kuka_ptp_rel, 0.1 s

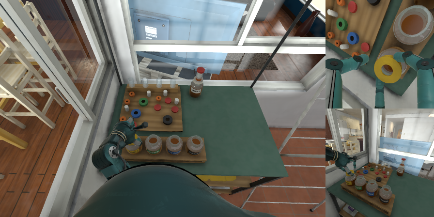R joints -35 -5 130 -48 -78 -138, 430 87 168, 40 -13 -91, -86 27 -42, 60, tips 0 -34 150, 35 20 152, -35 20 152. Torso joints 715. Base. Head -8 55. Camera 101 -10 819, 57 -8 -82, -14 -99 0

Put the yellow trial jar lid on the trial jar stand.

PTP_REL {A1 -0.04, A2 -0.03, A3 0.05, A4 -0.03, A5 -0.02, A6 0.02}
GRIP(68.4)
SET_thumb({thumb_x 0.0, thumb_y -4.3, thumb_z 0.6})
SET_index({index_x 5.0, index_y 3.0, index_z 1.0})
SET_middle({middle_x -5.1, middle_y 3.1, middle_z 1.0})
